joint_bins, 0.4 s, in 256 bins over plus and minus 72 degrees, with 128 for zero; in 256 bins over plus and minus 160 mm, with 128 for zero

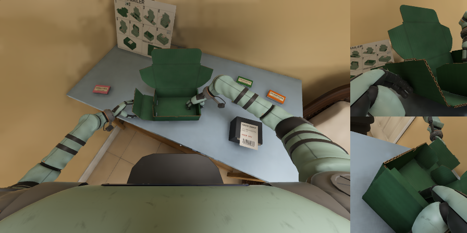R joints 43 40 -46 91 100 -76 -29, 449 -111 766, -1 -3 -100, -1 100 -3, 47, tips 13 10 104, 18 69 105, 4 69 105. L joints 1 45 -17 102 116 -33 -29, 420 211 784, 13 -69 -71, -87 27 -41, 46, tips 13 -10 104, 18 -68 105, 4 -69 106. Torso joints 237. Base. Head 0 57. Camera 126 1 1339, 42 0 -91, 0 -100 0

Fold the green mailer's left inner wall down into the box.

128 128 128 128 128 128 128 145 128 128 128 127 128 128 127 129 128 136 124 133 123 143 102 107 145 128 128 128 128 128 128 128 128 128 128 128 128 128 128 128
